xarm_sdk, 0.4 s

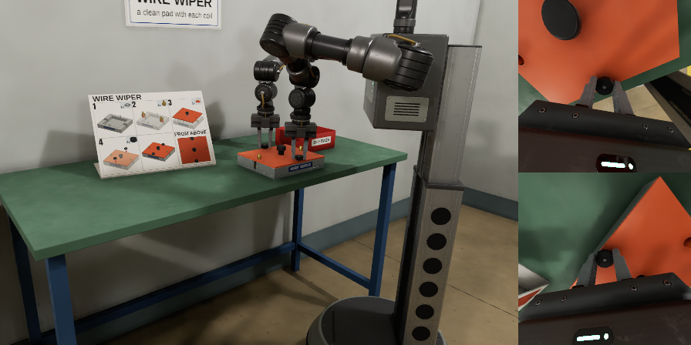R 499 -189 66, 0 0 -100, -99 -13 0, 29. L 355 -56 66, 0 0 -100, -99 -13 0, 29. Base. Camera 290 1440 481, 13 -94 -31, -99 -15 2
right.set_servo_cartesian([498.8, -189.2, 65.6, -180.0, 0.0, -82.7])
right.set_gripper_position(223)
left.set_servo_cartesian([355.0, -55.8, 65.8, -180.0, 0.0, -82.5])
left.set_gripper_position(223)
base.move(0.0, 0.0, 0.0)

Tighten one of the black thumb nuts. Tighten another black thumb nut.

right.set_servo_cartesian([497.0, -186.8, 65.3, -180.0, 0.0, -139.8])
right.set_gripper_position(8)
left.set_servo_cartesian([354.3, -53.7, 65.6, -180.0, -0.1, -139.6])
left.set_gripper_position(8)
base.move(-0.2, 0.0, 0.0)
